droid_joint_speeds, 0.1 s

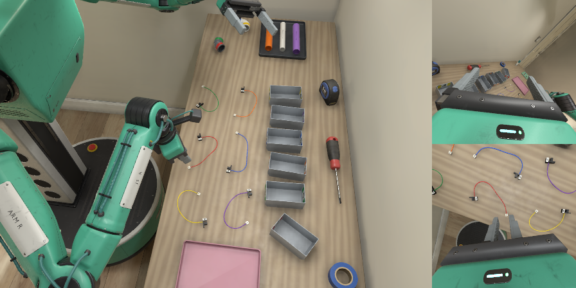R joints 52 42 -58 131 57 -98 -135, 475 -134 68, 28 15 -95, 49 -87 1, 23. L joints 43 42 -28 116 -104 45 18, 636 133 282, 58 -79 -18, -68 -59 42, 110. Torso joints 542. Camera 628 -607 828, -8 56 -82, 99 13 -1

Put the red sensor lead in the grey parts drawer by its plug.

[-0.18, 0.05, -0.14, -0.15, -0.25, 0.27, -0.13, 0.86, 0.00, 0.00, 0.00, 0.00, 0.00, 0.00, 0.00, 0.00, 0.000]
